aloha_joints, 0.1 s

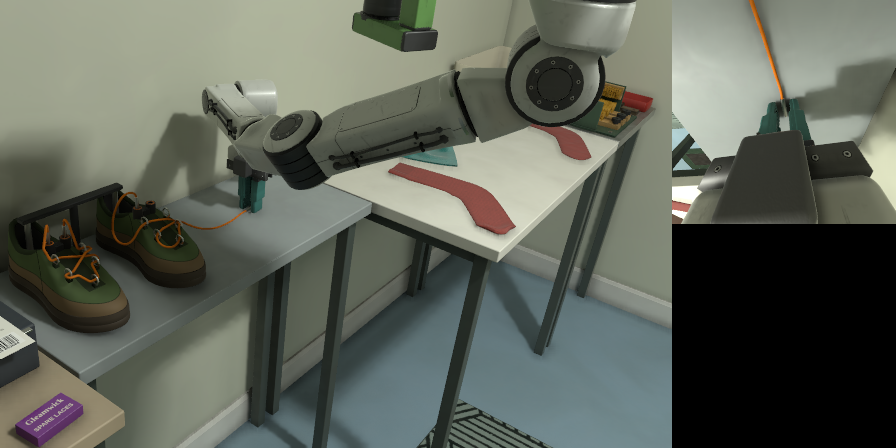R joints -41 59 69 57 -53 -88 -127, 914 92 14, 0 0 -100, 89 45 0, 18. Torso joints 449. Camera -203 718 664, 70 -54 -47, -56 -82 10
[-0.716, 1.022, 1.212, 0.989, -0.926, -1.530, -2.217, 0.19, 0.449]

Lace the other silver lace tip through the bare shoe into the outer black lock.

[-0.762, 1.016, 1.219, 1.024, -0.925, -1.544, -2.203, 0.19, 0.449]
